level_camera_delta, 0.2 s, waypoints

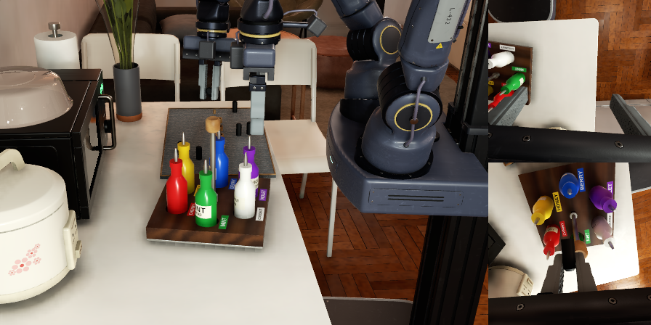R -66 447 1240, -4 98 -21, 98 0 -18, 15. L 30 364 925, 0 100 0, -3 0 -100, 110. Base. Camera 1474, 1 44 90, 100 -2 0

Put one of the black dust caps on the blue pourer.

R510509520497483500496 L500500500500500500500 B500500500
